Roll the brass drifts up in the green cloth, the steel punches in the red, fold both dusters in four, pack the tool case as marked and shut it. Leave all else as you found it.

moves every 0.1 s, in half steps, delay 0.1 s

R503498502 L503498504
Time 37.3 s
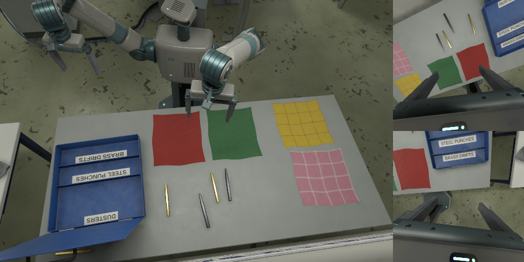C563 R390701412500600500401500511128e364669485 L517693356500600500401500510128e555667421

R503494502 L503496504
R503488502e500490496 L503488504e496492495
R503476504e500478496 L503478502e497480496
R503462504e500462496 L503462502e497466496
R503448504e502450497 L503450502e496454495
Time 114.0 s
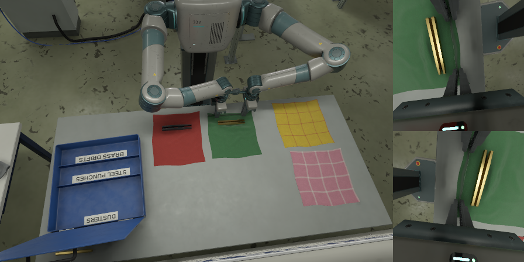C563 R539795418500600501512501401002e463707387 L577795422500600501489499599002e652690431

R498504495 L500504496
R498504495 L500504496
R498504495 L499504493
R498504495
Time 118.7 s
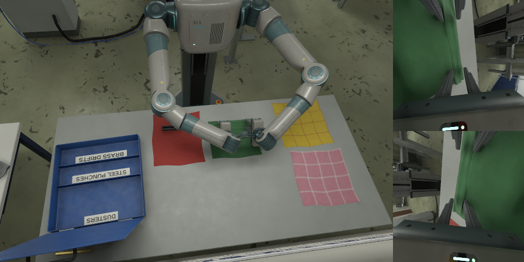C563 R541789400492571570508570429032e472721390 L579789404491571570492429570032e632703416

hold
hold
hold
hold
R494488499494500499500 L496490500494500499500
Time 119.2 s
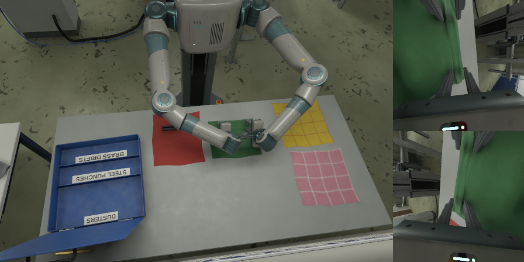C563 R541789399492571570508570429032e472722390 L579789403491571570492429570032e632703416

R491476495485500498503 L495480497489500499503e501476498
R484458491474500497500 L492468493483500497500
R480448491468500496500 L490458492479500497500
R474444493462500495500 L487458495472500496500
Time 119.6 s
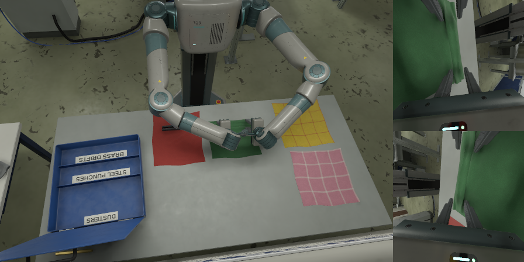C563 R539785398493578562508563423035e467716389 L578786402492575565492434575035e634698417

R471448498457500494500e439424486 L483462497471500495500
R470458504455500495500 L481472501470500497500
R474470510455500495500 L477482503470500497503
R475480516456500493503 L476492507470500497500
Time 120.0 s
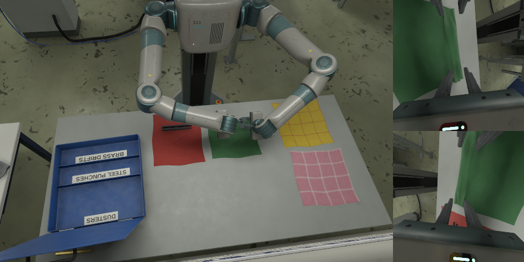C563 R535778397495590543510543410035e457704387 L576781402494585553490447584038e638690420

R475488520456500493500 L474498510470500497500
R473490524454500493500 L472500514470500497500e507470508
R474490527454500493500 L472502514470500497500
R475490528453498494500 L472502517472500496500
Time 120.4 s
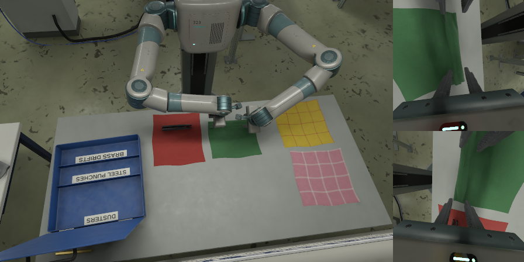C563 R532777400498598519510519402038e449697387 L572782403495592539489461592038e640685422

R474490529455498495500e483456502 L473502515472500496503
R474490527455498495500e492458502 L473502515471500498500
R474488527456500493500 L472502514470500497503
R474488527456500493500 L472502514470500497500
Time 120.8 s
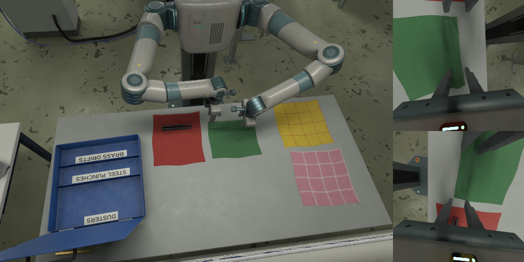C563 R528776404500600495511495401038e448691388 L568782405497597524489476596043e640682422

R474486529454500493500 L471500516470500497500
R474486529453500494500 L472500514470500497500
R475486528455500495503 L472500514471500498500
R478488522462500495500 L477500512476500498500
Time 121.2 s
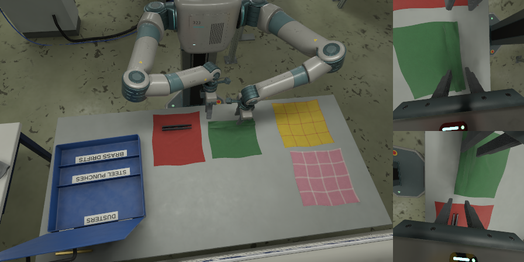C563 R524774408503596471511470405041e451688387 L564783407499600508489491599043e638679422

R484488516471500495500 L481500510480500498500e483488490
R489492512481500496500 L487500507
hold
hold
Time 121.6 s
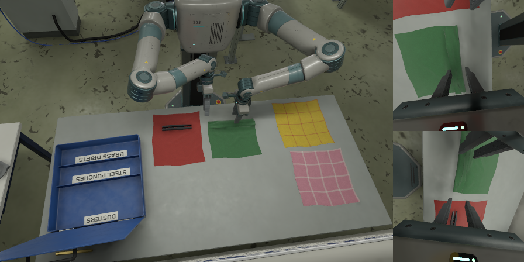C563 R522773410506591458510458410041e456688387 L562783408500600500488500599043e636677421

L498498503
hold
hold
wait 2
L500510500
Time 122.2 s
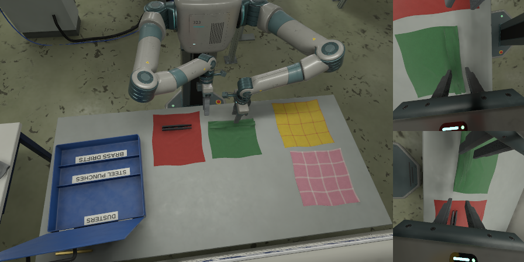C563 R522773410505591458510458410041e456688387 L562783408500600500488500599043e636677421

L500522500
L501538498
L501548498
L501546498
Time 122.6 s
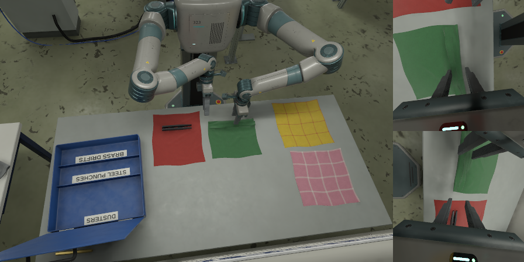C563 R522773410505591458510458410041e456688387 L562787408500600500488500599043e636680420

L501538498498502499500
L500528500
L499522502
L499516502
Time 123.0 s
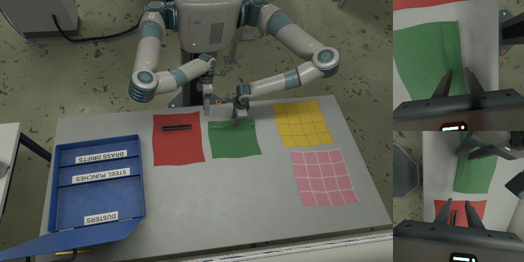C563 R522773410505591458510458410041e456688387 L562793407500600500489500599043e635684419

L499512502
hold
hold
hold
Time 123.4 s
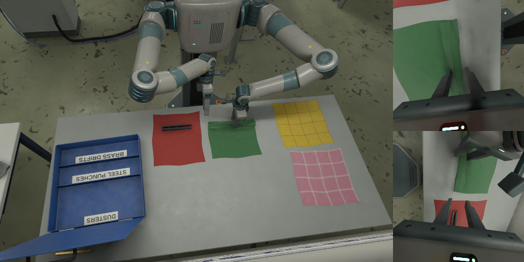C563 R522773410505591458510458410041e456688387 L562794407500600500489501599043e635685418

L499500502500500500496
hold
L499500502500500500495
hold
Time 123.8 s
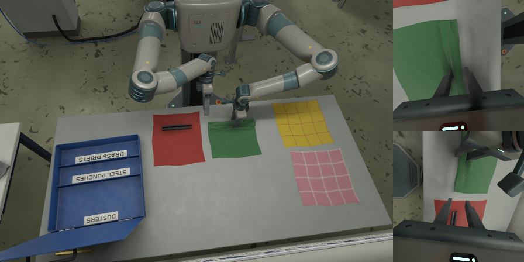C563 R522773410505591458510458410041e456688387 L562795407500600500489500599034e635686418

L498498503500500500495
hold
L498498503500500500494
hold
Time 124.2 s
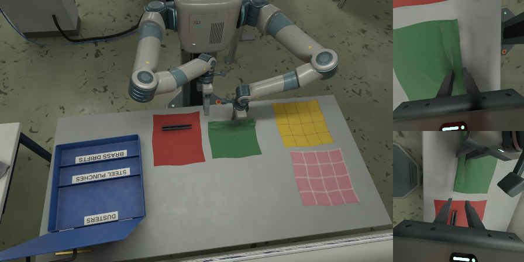C563 R522773410505591458510458410041e456688387 L562794407500600500489500599028e635685418

hold
hold
L499500502500500500494
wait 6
L501498503507500499500
L501494503513498501500
L500488500524498502500
